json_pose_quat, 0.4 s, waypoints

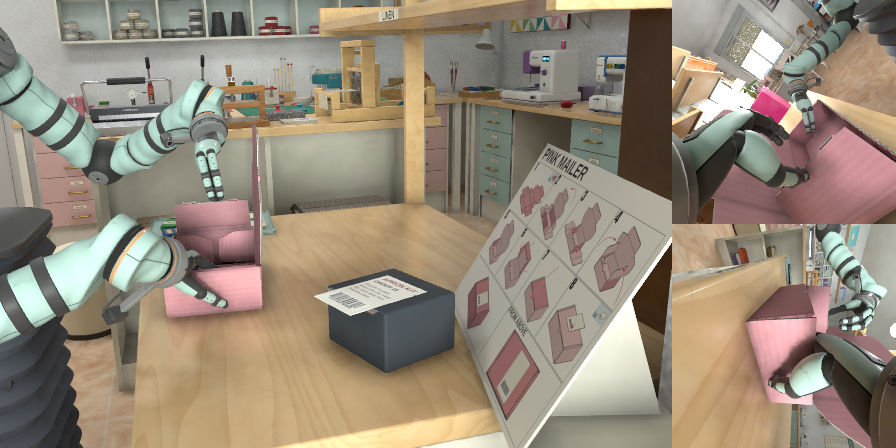R 443 -108 804, 65 17 -74, 2 97 24, 6, tips 15 32 104, 17 49 104, 4 51 105. L 443 65 919, 13 -31 -94, 1 95 -31, 46, tips 14 -9 104, 18 -68 105, 4 -69 105. Base. Camera 458 -1001 1142, 17 95 -26, 98 -18 -3
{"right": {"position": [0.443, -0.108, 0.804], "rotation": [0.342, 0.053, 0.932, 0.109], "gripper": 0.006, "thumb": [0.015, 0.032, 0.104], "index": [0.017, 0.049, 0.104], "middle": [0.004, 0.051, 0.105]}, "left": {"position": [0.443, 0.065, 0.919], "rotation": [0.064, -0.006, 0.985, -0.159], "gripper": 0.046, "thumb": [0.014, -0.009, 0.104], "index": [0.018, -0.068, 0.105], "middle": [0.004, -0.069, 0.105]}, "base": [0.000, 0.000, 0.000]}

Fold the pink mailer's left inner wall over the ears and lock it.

{"right": {"position": [0.443, -0.107, 0.802], "rotation": [0.350, 0.052, 0.929, 0.108], "gripper": 0.000, "thumb": [0.015, 0.044, 0.100], "index": [0.018, 0.044, 0.102], "middle": [0.004, 0.042, 0.101]}, "left": {"position": [0.445, 0.148, 0.941], "rotation": [0.042, -0.010, 0.959, -0.281], "gripper": 0.052, "thumb": [0.013, -0.007, 0.105], "index": [0.018, -0.071, 0.105], "middle": [0.004, -0.071, 0.105]}}
